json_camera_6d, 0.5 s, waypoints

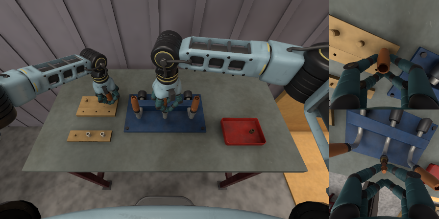R 8 -16 550, 0 55 84, 95 -26 17, 5, tips 19 -10 129, 19 11 131, -19 6 128, -19 -4 128. L -250 -47 724, -3 55 83, 92 -31 24, 16, tips 19 16 130, 19 -17 130, -19 -5 128, -19 5 128. Base. Head 0 57. Camera 633, 0 -55 -84
{"right": {"position": [0.008, -0.016, 0.550], "rotation": [-0.307, -0.796, 0.522, 0.952, -0.258, 0.165], "gripper": 0.005, "thumb": [0.019, -0.010, 0.129], "index": [0.019, 0.011, 0.131], "middle": [-0.019, 0.006, 0.128], "ring": [-0.019, -0.004, 0.128]}, "left": {"position": [-0.250, -0.047, 0.724], "rotation": [-0.386, -0.774, 0.502, 0.922, -0.307, 0.235], "gripper": 0.016, "thumb": [0.019, 0.016, 0.130], "index": [0.019, -0.017, 0.130], "middle": [-0.019, -0.005, 0.128], "ring": [-0.019, 0.005, 0.128]}, "base": [0.000, 0.000, 0.000], "head": [0.003, 0.990]}

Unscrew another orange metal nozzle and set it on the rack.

{"right": {"position": [0.021, -0.032, 0.559], "rotation": [-1.000, 0.024, -0.014, -0.027, -0.836, 0.549], "gripper": 0.000, "thumb": [0.019, 0.017, 0.112], "index": [0.019, -0.030, 0.098], "middle": [-0.019, -0.028, 0.100], "ring": [-0.019, 0.030, 0.099]}, "left": {"position": [-0.250, -0.047, 0.724], "rotation": [-0.386, -0.774, 0.501, 0.922, -0.307, 0.236], "gripper": 0.001, "thumb": [0.019, -0.013, 0.114], "index": [0.019, 0.027, 0.096], "middle": [-0.019, 0.029, 0.099], "ring": [-0.019, -0.029, 0.099]}, "base": [0.001, 0.000, 0.000], "head": [0.016, 0.987]}
